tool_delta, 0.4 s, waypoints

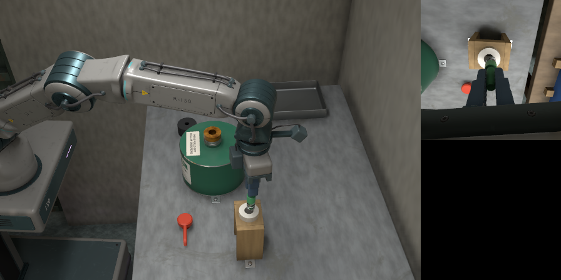R 59 783 699, -1 100 1, 17 1 -98, 10. Camera 993, -2 68 73, 100 3 0

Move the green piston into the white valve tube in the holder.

R498496517500500500490
